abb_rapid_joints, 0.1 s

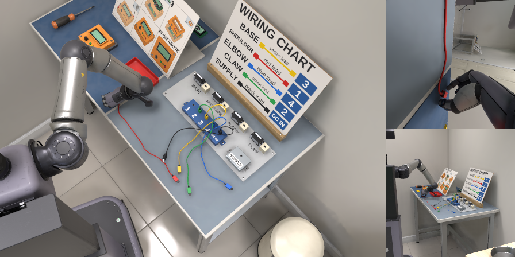R joints 106 19 -41 101 -94 90 -55, 380 -312 12, 67 22 -71, -31 95 0, 14, tips 12 21 105, 13 58 105, 5 37 60, -8 34 54. Torso joints 811. Base. Camera -395 -319 1286, 38 -18 -91, -38 -93 2
MoveAbsJ [105.8,18.6,-41.0,101.1,-94.1,90.2,-54.5], vmax, fine, tool0;
g_MoveTo 14.2;
Set_thumb [11.7,20.7,104.7];
Set_index [13.0,57.5,105.4];
Set_middle [5.5,37.5,59.6];
Set_ring [-8.3,33.5,54.3];
Set_torso [810.6];
Set_base [0.0,0.0,0.0];

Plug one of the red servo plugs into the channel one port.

MoveAbsJ [107.1,18.0,-41.9,102.3,-94.5,90.6,-54.4], vmax, fine, tool0;
Set_thumb [12.1,20.9,104.7];
Set_index [12.9,56.9,105.3];
Set_middle [5.5,37.1,60.8];
Set_ring [-8.3,33.4,55.2];
Set_base [0.1,-0.1,0.0];
